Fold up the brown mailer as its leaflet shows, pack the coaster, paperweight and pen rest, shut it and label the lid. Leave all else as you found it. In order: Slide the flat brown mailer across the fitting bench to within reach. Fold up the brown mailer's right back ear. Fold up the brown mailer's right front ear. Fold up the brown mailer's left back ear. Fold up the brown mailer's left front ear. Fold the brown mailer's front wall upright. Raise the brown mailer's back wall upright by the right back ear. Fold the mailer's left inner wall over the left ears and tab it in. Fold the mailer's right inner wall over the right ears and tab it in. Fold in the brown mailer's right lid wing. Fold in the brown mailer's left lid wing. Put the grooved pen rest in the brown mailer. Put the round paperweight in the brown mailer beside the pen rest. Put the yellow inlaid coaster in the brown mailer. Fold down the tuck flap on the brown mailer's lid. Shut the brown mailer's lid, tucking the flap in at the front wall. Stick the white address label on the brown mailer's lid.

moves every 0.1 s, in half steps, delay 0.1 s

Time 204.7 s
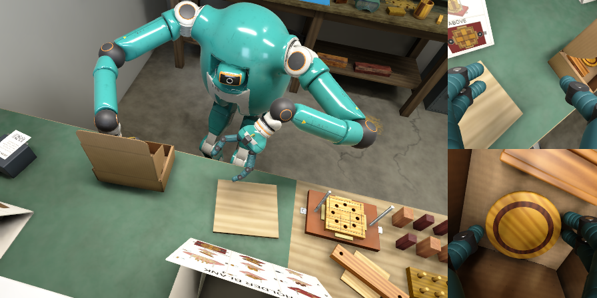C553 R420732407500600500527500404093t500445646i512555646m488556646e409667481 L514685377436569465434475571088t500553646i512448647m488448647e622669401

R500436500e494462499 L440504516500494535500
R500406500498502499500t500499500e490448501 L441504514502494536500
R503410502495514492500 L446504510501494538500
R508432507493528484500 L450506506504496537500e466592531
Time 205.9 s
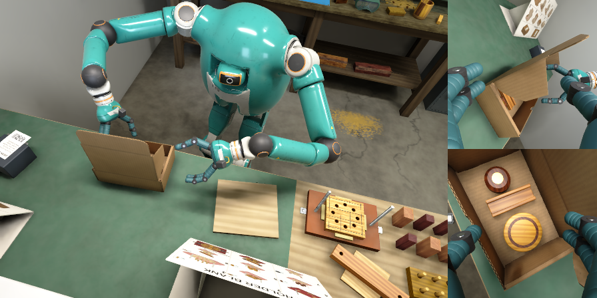C553 R426703410527587460443481420096t500443646i512556646m488556646e397661505 L483685376405531492469420552089t500554646i512447647m488448647e604696404

R515484506480560467500e490496564 L477498480532522512500
R516486505480560467500 L477498480532520512500
R514486504481560470500 L478498482532522512500
R516486500478558471500 L479500485532522512500
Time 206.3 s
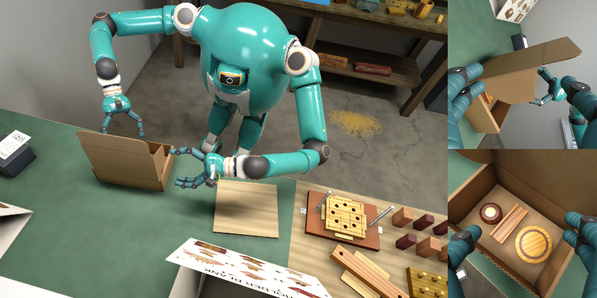C553 R429699411522573435410489457096t500443646i512556646m488556646e394661520 L477685372403522515484407534089t500554646i512447647m488448647e594697402

R524482495469548475500 L478502487531520511500
R531480490457538482500e515590525 L479500488529520510500
R534478481450534487500e540656507 L476500490525518508500
R531480472446534489500e568682491 L467500492524516507500
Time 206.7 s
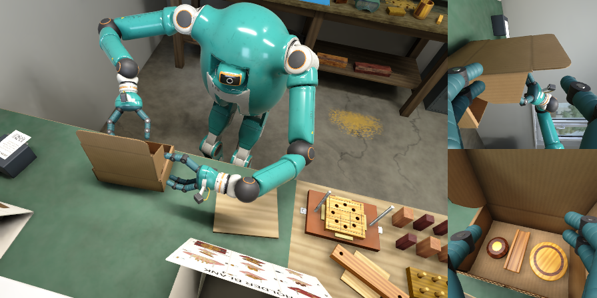C553 R435694409508550414400499490096t500443646i512556646m488556646e396670526 L473684370406507534497401513089t500554646i512447647m488448647e581698401

R525482466442534492500e596682482 L457498498515512506500
R522484462441536493500e626674475 L446496505503506502500
R517488455455528494500 L440498516498504499500
R509488445475512495500 L438494522496502500500
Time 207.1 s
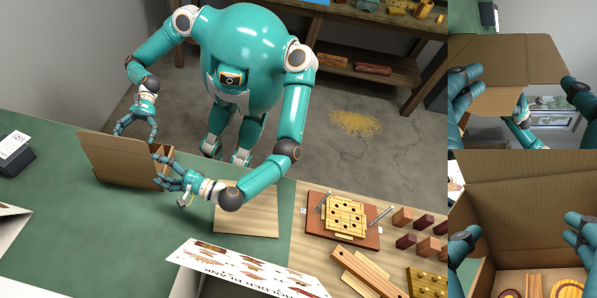C553 R440689402487511402401508514096t500443646i512556646m488556646e415709523 L462683371409501541501400505089t500554646i512447647m488448647e568695400

R503494444488502497500 L447498520497502501500
R499498455492502498500 L459498515
R499500474 L475500511498500499500
R499500490498500499500 L490498506
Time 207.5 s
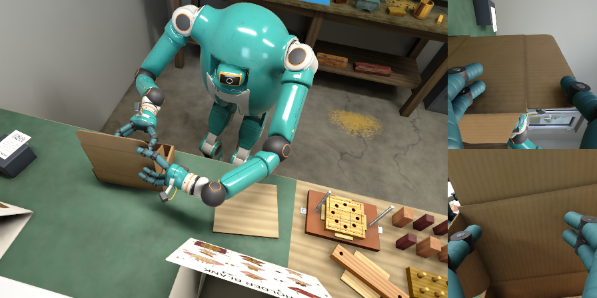C553 R440688391483502401402512517096t500443646i512556646m488556646e426717513 L452683375410501543501400506089t500554646i512447647m488448647e559693401

R499500497
hold
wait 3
L501498498
hold
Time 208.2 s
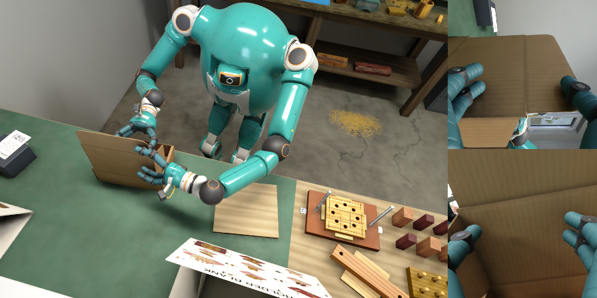C553 R440688390484502401402513517096t500443646i512556646m488556646e427718512 L451683375410502543501400507089t500554646i512447647m488448647e558692401

hold
L502500501
L502498508495500501500
L504496516490502501500
